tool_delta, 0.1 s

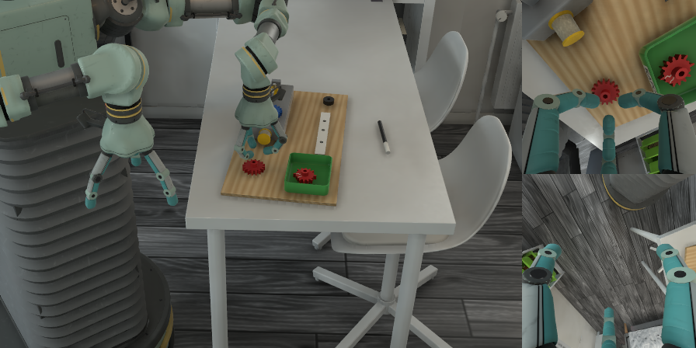R -225 812 1067, 0 100 0, 83 0 56, 142, tips 0 -82 147, 71 41 147, -71 41 147. L -4 973 1407, 1 100 0, 99 -1 -15, 30, tips 0 23 132, 20 -12 133, -20 -12 132. Camera 1030, 0 59 81, 100 -1 0

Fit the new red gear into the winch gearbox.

R500500500 L501494503501500500501t500500500i500500500m500500500
